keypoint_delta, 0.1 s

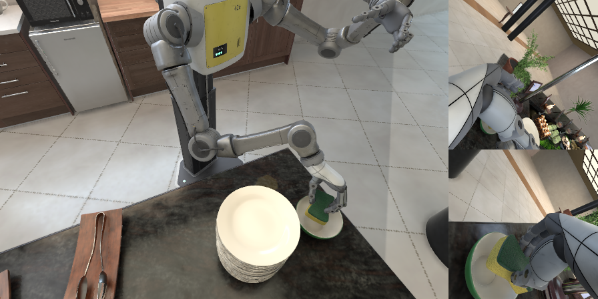R 317 630 325, -5 92 -38, 87 -15 -48, 37, tips 14 20 135, 25 75 136, 7 73 136, -11 65 131. L 405 227 619, -76 13 -64, -65 -18 74, 104, tips 9 10 133, 25 -112 135, 7 -113 135, -11 -113 131. Camera 756, 1 76 65, 100 -2 0

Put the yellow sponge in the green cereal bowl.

R508501491513498493486502505t501508499i499495500m500497499r500500500 L500500500499500500499500500
